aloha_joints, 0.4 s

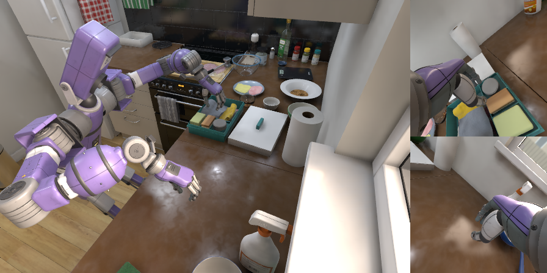R joints 141 56 -96 106 73 -68 49, 586 -213 134, 9 1 -100, 99 9 9, 28, tips 15 25 124, 21 69 125, 4 69 125, -13 69 121. L joints 124 64 -69 107 79 -80 31, 547 252 150, 2 0 -100, -98 21 -2, 35, tips 15 -22 124, 21 -72 126, 4 -72 125, -12 -73 122. Torso joints 369. Base. Camera 799 -612 754, -25 71 -66, 96 29 -5
[2.156, 1.110, -1.202, 1.869, 1.372, -1.390, 0.542, 0.37, 0.015, -0.022, 0.124, 0.021, -0.072, 0.126, 0.004, -0.072, 0.125, -0.012, -0.073, 0.122, 2.456, 0.986, -1.677, 1.855, 1.267, -1.181, 0.861, 0.29, 0.015, 0.025, 0.124, 0.021, 0.069, 0.125, 0.004, 0.069, 0.125, -0.013, 0.069, 0.121, 0.369, 0.000, 0.000, 0.000]

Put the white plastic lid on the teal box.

[2.157, 1.109, -1.202, 1.872, 1.372, -1.393, 0.545, 0.37, 0.015, -0.022, 0.124, 0.021, -0.071, 0.126, 0.004, -0.072, 0.126, -0.012, -0.073, 0.122, 2.456, 0.990, -1.676, 1.858, 1.268, -1.181, 0.859, 0.30, 0.015, 0.025, 0.124, 0.021, 0.069, 0.125, 0.004, 0.069, 0.125, -0.013, 0.069, 0.121, 0.369, 0.038, 0.050, 0.000]
